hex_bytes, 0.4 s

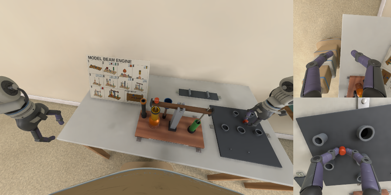R 579 579 282, 0 100 -1, -33 -1 -94, 12, tips 0 -14 146, 0 14 146. L -373 433 173, 0 100 0, 8 0 100, 47, tips 0 32 146, 0 -31 147. Base. Head 0 52. Camera 1386, 0 79 62, 100 0 0

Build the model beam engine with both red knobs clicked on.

7D082966B800800800FFA800800800800800800800800800800800800A15800800800800800800800800800800800
